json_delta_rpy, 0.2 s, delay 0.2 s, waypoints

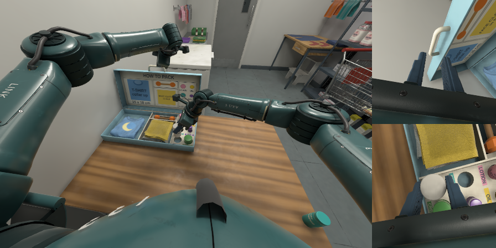R 508 111 121, 3 52 -85, 100 -6 0, 39. L 727 228 343, 66 48 -58, -67 0 -75, 28. Base. Head 8 45. Camera 110 11 552, 70 10 -71, 14 -99 0

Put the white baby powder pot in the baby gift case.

{"right": {"position": {"x": -0.5, "y": 2.0, "z": -17.9}, "rotation": {"roll": 0.0, "pitch": 0.0, "yaw": 0.1}, "grip": 0.32}, "left": {"position": {"x": -0.5, "y": 0.1, "z": 0.0}, "rotation": {"roll": -0.7, "pitch": 0.4, "yaw": -0.1}}, "base": {"forward": -0.2, "left": 0.0, "turn_left": 0.0}, "head": {"pan": 0.1, "tilt": 0.0}}
